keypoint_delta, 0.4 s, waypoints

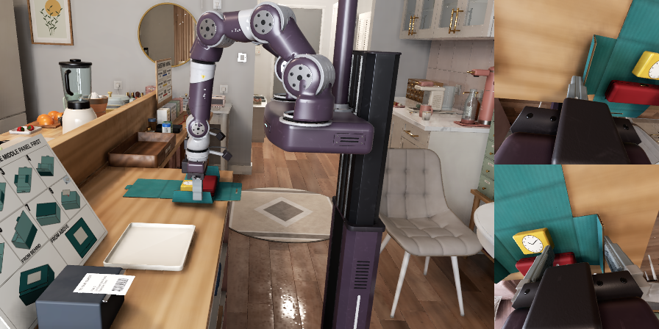R -166 455 1443, 0 100 -7, 3 7 100, 94. L -136 460 1198, 0 100 7, 3 -7 100, 0. Base. Camera 498, 1 28 96, 100 -4 0

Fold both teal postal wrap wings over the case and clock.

R499474474500501500499500500 L500477529501500501501500501 B500499500
